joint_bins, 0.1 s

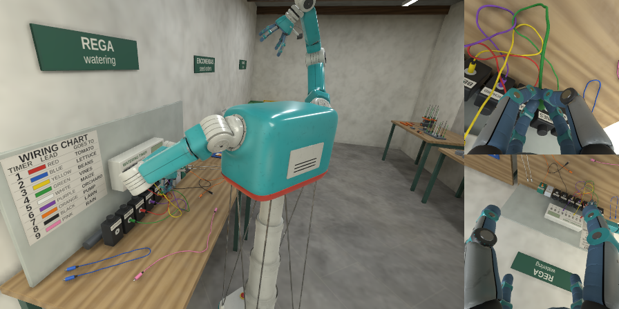R joints 132 64 -41 91 114 -115 -26, 287 -183 876, 57 28 -77, -26 95 15, 126, tips 0 -73 123, 72 0 123, 0 72 123, -72 0 123. L joints 31 50 -43 109 50 -97 78, 404 312 189, 6 13 -99, -88 -47 -12, 6, tips 0 6 121, 7 0 122, 0 -14 125, -13 0 125. Torso joints 666. Base. Camera -561 677 777, 73 -58 -36, -60 -80 5

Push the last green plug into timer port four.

128 128 128 128 128 128 128 255 128 128 128 128 128 128 128 128 128 128 128 128 138 127 124 121 129 131 105 0 128 128 128 128 128 128 128 128 128 128 128 128 128 128 128 128
